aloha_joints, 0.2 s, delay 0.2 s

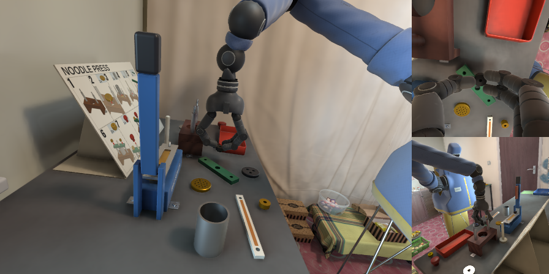R joints 124 32 -122 125 -65 18 -16, 612 -133 59, -3 -1 -100, -97 -26 3, 14, tips 0 -21 159, 15 16 160, -15 16 160. Torso joints 464. Base. Camera 525 463 316, 21 -91 -36, -96 -26 12
[2.156, 0.556, -2.122, 2.178, -1.135, 0.306, -0.287, 0.09, 0.000, -0.021, 0.159, 0.015, 0.016, 0.160, -0.015, 0.016, 0.160, 0.464, 0.000, 0.000, 0.000]

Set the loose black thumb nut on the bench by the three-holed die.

[2.142, 0.635, -2.156, 2.288, -1.132, 0.239, -0.246, 0.00, 0.000, -0.016, 0.156, 0.015, 0.011, 0.158, -0.015, 0.011, 0.158, 0.464, 0.000, 0.000, 0.000]
